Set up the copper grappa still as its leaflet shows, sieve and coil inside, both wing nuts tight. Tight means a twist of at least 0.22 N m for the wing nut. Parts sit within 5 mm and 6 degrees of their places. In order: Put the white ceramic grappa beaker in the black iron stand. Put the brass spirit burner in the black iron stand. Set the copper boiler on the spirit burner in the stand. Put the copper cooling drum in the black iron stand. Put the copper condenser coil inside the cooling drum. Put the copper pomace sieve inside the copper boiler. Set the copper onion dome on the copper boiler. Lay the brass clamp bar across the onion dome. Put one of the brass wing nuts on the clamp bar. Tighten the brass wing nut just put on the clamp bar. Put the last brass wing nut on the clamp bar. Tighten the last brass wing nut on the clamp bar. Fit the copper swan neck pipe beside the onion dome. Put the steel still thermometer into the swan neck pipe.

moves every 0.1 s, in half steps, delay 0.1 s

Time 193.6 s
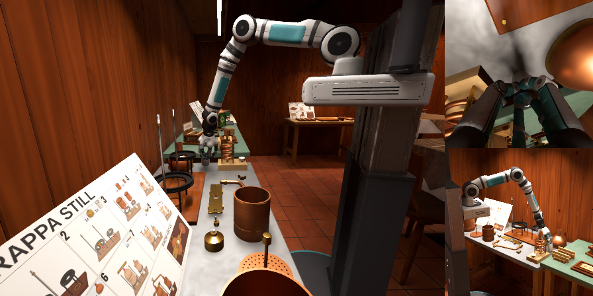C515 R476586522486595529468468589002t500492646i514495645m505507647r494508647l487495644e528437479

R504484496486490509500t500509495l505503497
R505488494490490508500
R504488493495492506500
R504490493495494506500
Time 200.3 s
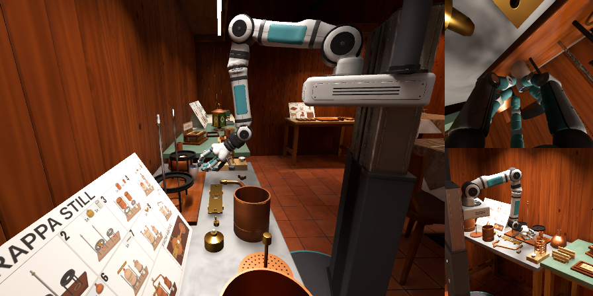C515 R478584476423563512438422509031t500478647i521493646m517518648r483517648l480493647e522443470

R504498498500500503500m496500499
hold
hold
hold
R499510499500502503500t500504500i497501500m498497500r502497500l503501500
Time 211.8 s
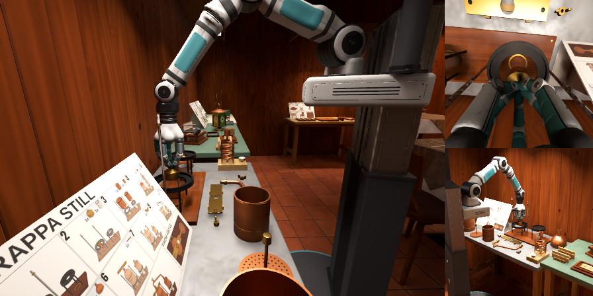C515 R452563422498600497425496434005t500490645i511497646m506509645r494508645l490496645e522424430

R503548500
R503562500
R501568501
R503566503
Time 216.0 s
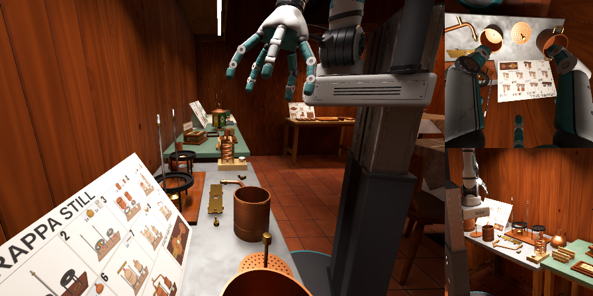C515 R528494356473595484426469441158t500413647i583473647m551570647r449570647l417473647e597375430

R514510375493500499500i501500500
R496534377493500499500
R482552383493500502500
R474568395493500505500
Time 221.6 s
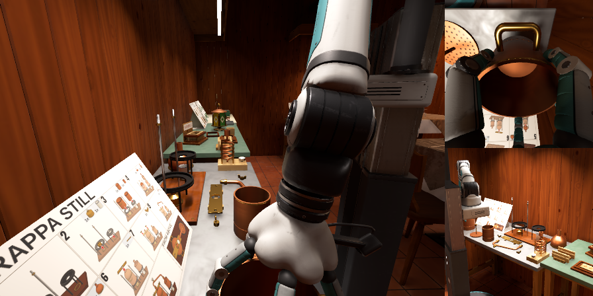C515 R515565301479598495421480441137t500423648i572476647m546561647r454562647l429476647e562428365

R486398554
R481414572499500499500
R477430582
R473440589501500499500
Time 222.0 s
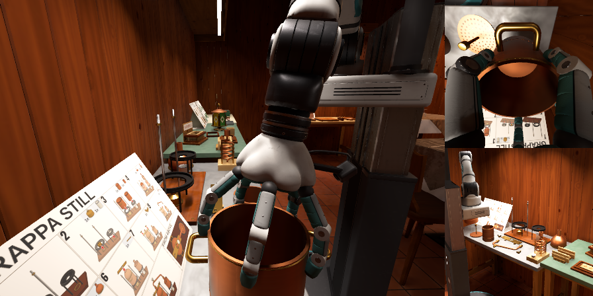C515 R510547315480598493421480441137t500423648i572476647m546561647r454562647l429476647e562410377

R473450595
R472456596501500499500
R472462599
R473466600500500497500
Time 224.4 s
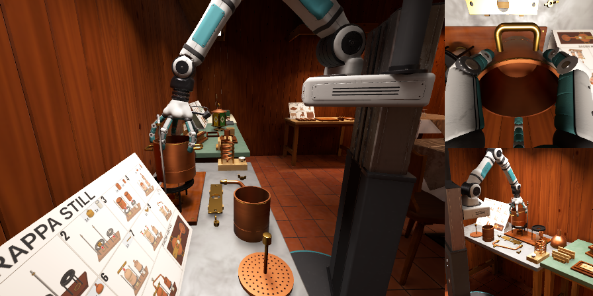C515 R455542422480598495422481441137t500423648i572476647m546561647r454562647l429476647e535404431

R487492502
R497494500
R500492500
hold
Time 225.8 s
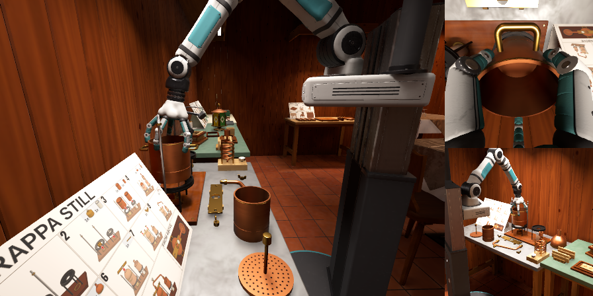C515 R453542422480598495422481441137t500423648i572476647m545561647r454562647l429476647e535405431

R501502501
R501512501501500499500
R503518503
R504516501t500529500i451515495m465465495
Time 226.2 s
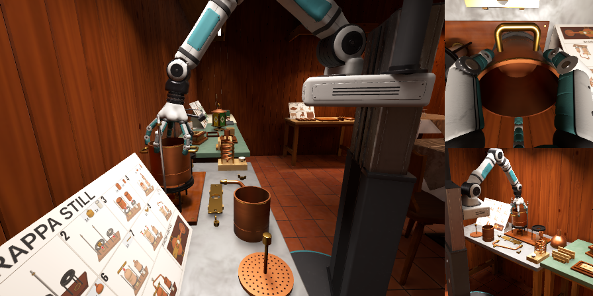C515 R452545422481598496421482441137t500423648i572476647m545561647r454562647l429476647e533408430

R504510501
R503502500
hold
R504496501
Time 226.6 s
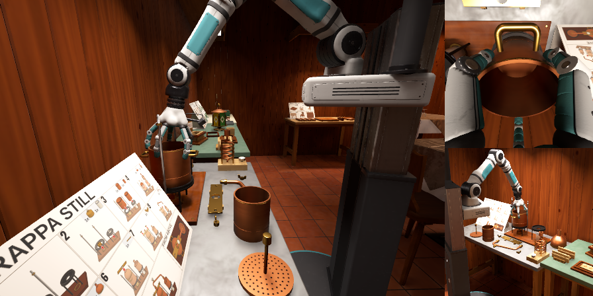C515 R452548422480598496421482441137t500423648i572476647m545561647r454562647l429476647e531409430

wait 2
R503500503t500515501i475508501m482482501r517481501l524508501
Rt500499500i500500501m500500501r500500501l500500501
Ri501500500m500501500r500501500l499500500
hold
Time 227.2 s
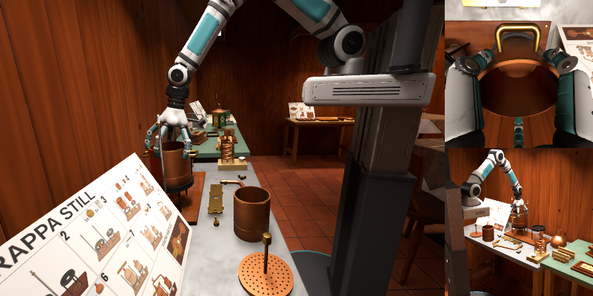C515 R452548422480598496421482441142t500421647i575476647m547563647r453564647l426475647e531409430

Rt500500501m499500500r500499500l499500500
R503498500t500499500i500499500m500500501r500500501
Rt500495500i504498501m502503501r498503501l496499501
R501490501t500492499i509497500m505507500r495507500l492498500
R503462503i507498500r496506500
R504430501499500501500t500497499m502503499r499503499
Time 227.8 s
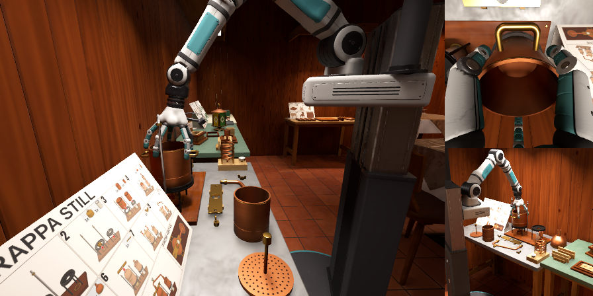C515 R452545422481598496421482441158t500413647i582473647m551570647r448570647l419473647e533407430

R506396500498498509500r501500500
R508376500499496516500
R513370498500494521500
R517372494500492521500
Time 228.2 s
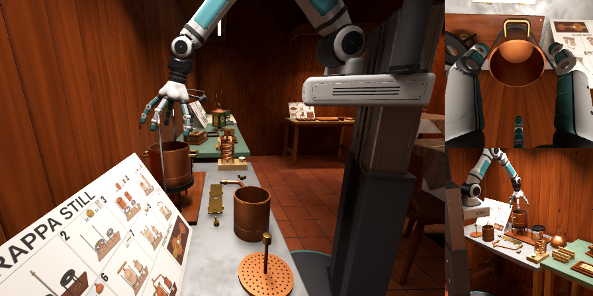C515 R453520421470595494426473439158t500413647i583473647m551570647r449570647l418473647e549392432

R524372492502492513500
R531374487503490503500
R540378483504490498500
R551384476503490497500
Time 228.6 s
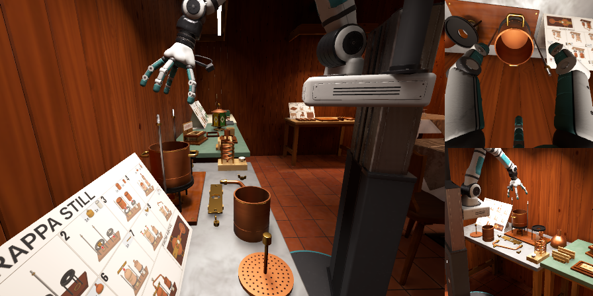C515 R460492418465593494432470433158t500413647i583473647m551570647r449570647l418473647e569381432

R564392472501488496500
R578404465501486496500
R593426458501486496500
R604458451501486493500
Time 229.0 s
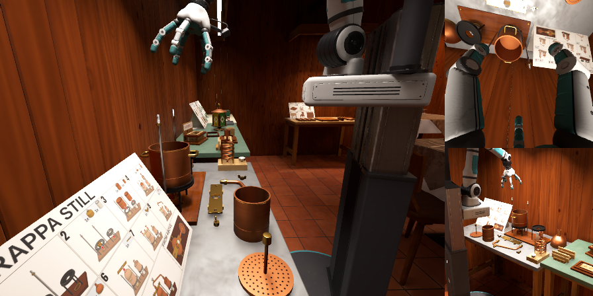C515 R476471410467594492438472426158t500413647i583473647m551570647r449570647l418473647e590376434

R605506450501486493500
R600550453500486494500
R585582461500486494500
R572600468500488494500
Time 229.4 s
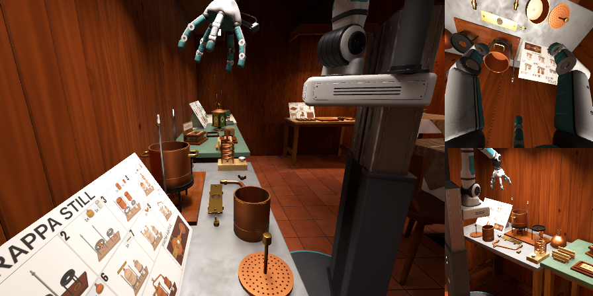C515 R497480400472595489445475420158t500413647i583473647m551570647r449570647l418473647e602375436

R564608472501488496500
R558610475500486497500
R554612476500486497500
R550616478501488499500
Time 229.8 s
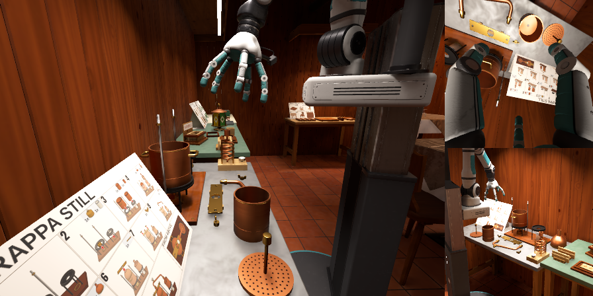C515 R510505394475596488453477415158t500413647i583473647m551570647r449570647l418473647e594375432

R546618479500488500500
R542618481500488500500
R537620483500490500500
R532620483500492500500
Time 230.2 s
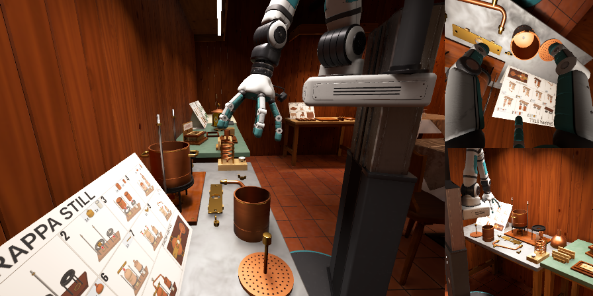C515 R519532389476596487460478411158t500413647i583473647m551570647r449570647l418473647e574381420

R523616486500492500500
R516610488500492500500
R510588492500494500500
R503560497499496501500
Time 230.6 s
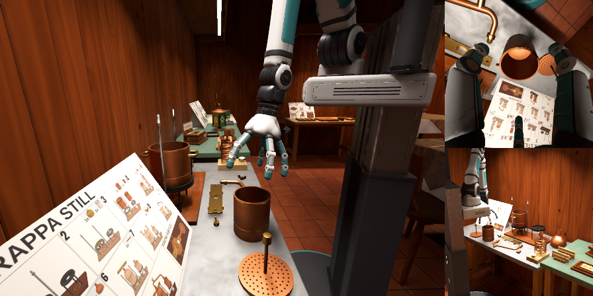C515 R523556386478596486465479409158t500413647i583473647m551570647r449570647l418473647e553395405

R500530500
R501510501
hold
hold
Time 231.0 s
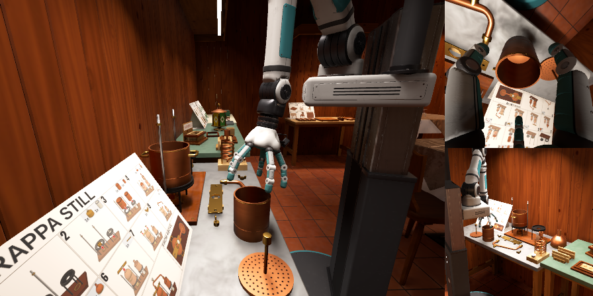C515 R523560386477596485466478409158t500413647i583473647m551570647r449570647l418473647e550399403

hold
R500516500t500504500i497501500m498497500r502498500l502501500
R497534500t500505500i496502500m497496500r503496500l504502500
R496546499t500505500i496502500m497496500
R497552500t500503500i496502500m497496500r502497500l503501500
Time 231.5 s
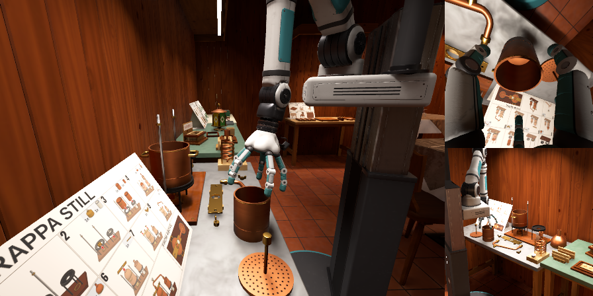C515 R522565385477596485466478409150t500417647i579474647m549567647r451567647l421474647e545405400

R497550500t500502500i496501500m497496500r502497500l503501500
R501542501t500502500i496501500m497496500r502497500l503501500
R501528501t500503500i496501500m497496500r502497500l503501500
R501516501t500503500i496501500m497496500r502497500l503501500
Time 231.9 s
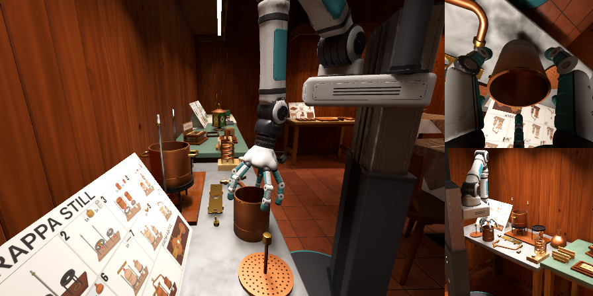C515 R522576385477596485466478409141t500420647i575476647m545562647r454564647l424476647e539414397

R501508501t500503500i496501500m497496500r502497500l503501500
Rt500503500i496501500m497496500r502497500l503501500
Rt500503500i496501500m497496500r502497500l503501500
Rt500503500i496501500m497496500r502497500l503501500
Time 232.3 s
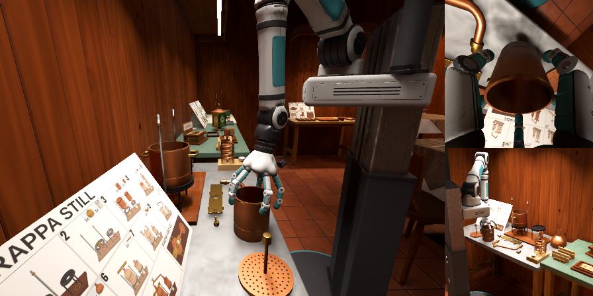C515 R521578385477596485466478409131t500425647i570477647m542557647r456560647l428477647e538416396

Rt500503500i496501500m497496500r502497500l503501500
Rt500504500i496501500m497496500r502497500l503501500
Rt500504500i496502500m497496500r502497500l503501500
Rt500504500i496502500m497496500r502497500l503501500
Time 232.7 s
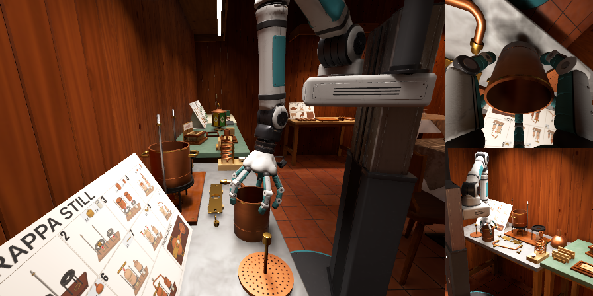C515 R521578385477596485466478409122t500429647i566478647m538552647r459557647l431478647e538416396

Rt500503500i496502500m497496500r502497500l503501500
Rt500503500i496501500m497496500r503497500l503501500
Rt500503500i496501500m499500500r503497500l504501500
Rt500504500i496501500r503496500
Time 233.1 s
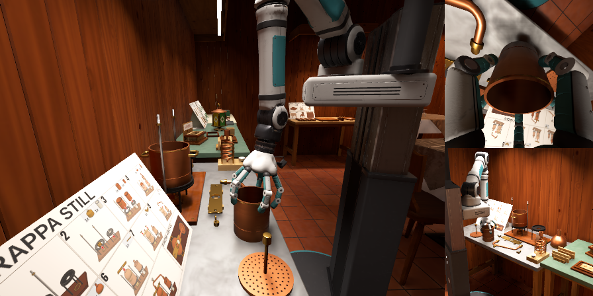C515 R521578385477596485466478409114t500433647i561480647m536550647r461554647l435479647e538416396

Rt500504500i496501500r502496500l504501500
Rt500504500i500500499r502496500l504501500
Rt500503500i501500500r499500500
Rt500503500l504501500
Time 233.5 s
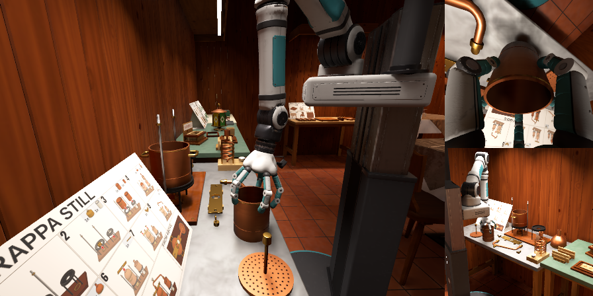C515 R521578385477596485466478409110t500437647i561481647m536550647r462552647l440480647e538416396

Rt500498500l504501500
Rl504501500
R501494501l504501500
R500474506500502500500t500512499i484505499m490486499r510487499l515505498
R496452513500504500500t500525497i468510495m480473494r520473495l531510494
R482438538501510501500t500533493i455514487m473462486r527463488l542515486
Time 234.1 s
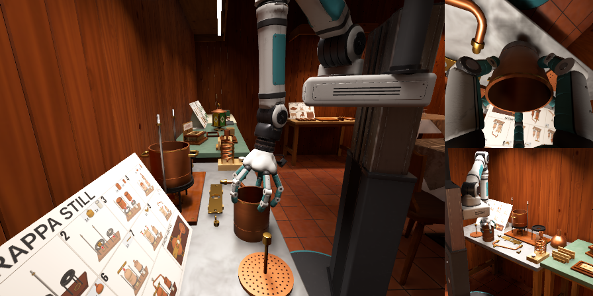C515 R521574386477596486465478409106t500439647i559481647m536549647r464549647l444481647e540411399

R468432565501514501500
R460438580501516501500
R457446585503518503500r525466489l541514487
R455452588503520503500
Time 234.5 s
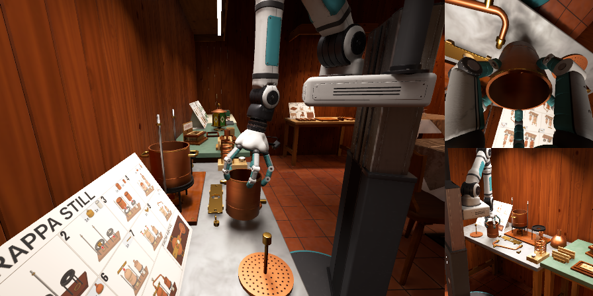C515 R514561400475596489456479413104t500440646i558481647m535548647r464549646l445481647e544399415

R455456588504522501500
R455458588503524500500
R452458589501524501500
R452458591501524501500
